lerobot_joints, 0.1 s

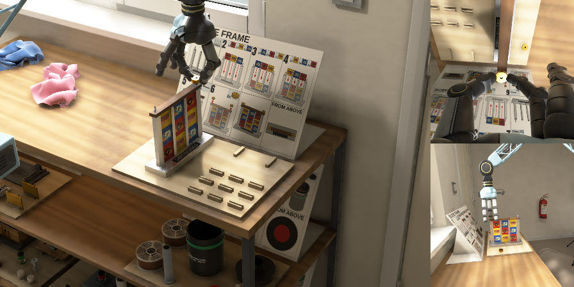R joints 46 37 30 97 -23 53 -92, 688 -279 218, -2 1 -100, 8 100 0, 19, tips 0 -24 176, 30 99 175, 0 18 177, -30 95 176. Torso joints 514. Camera -780 -1180 1075, 73 42 -53, 48 -88 -3
{"j1.pos": 45.6, "j2.pos": 37.4, "j3.pos": 30.3, "j4.pos": 96.9, "j5.pos": -22.6, "j6.pos": 52.9, "j7.pos": -92.0, "grip.pos": 13, "thumb_x.pos": 0.0, "thumb_y.pos": -24.1, "thumb_z.pos": 175.6, "index_x.pos": 30.3, "index_y.pos": 99.0, "index_z.pos": 175.1, "middle_x.pos": 0.0, "middle_y.pos": 18.3, "middle_z.pos": 177.5, "ring_x.pos": -30.3, "ring_y.pos": 94.7, "ring_z.pos": 176.1, "t1.pos": 513.6}

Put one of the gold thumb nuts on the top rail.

{"j1.pos": 42.0, "j2.pos": 36.1, "j3.pos": 24.6, "j4.pos": 96.9, "j5.pos": -17.4, "j6.pos": 51.4, "j7.pos": -71.9, "grip.pos": 3, "thumb_x.pos": 0.0, "thumb_y.pos": -17.2, "thumb_z.pos": 173.3, "index_x.pos": 30.3, "index_y.pos": 98.7, "index_z.pos": 175.3, "middle_x.pos": 0.0, "middle_y.pos": 8.0, "middle_z.pos": 173.8, "ring_x.pos": -30.3, "ring_y.pos": 94.0, "ring_z.pos": 176.2, "t1.pos": 513.6}
